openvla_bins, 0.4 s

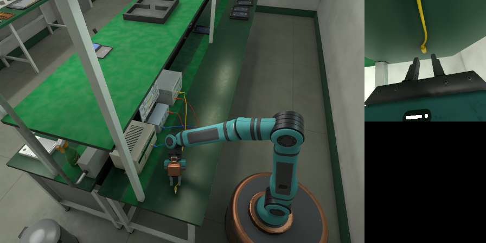R -36 324 1225, 1 100 4, 100 -1 -3, 30. Camera 1177, -3 -66 -75

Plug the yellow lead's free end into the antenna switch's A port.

128 143 137 128 128 128 70
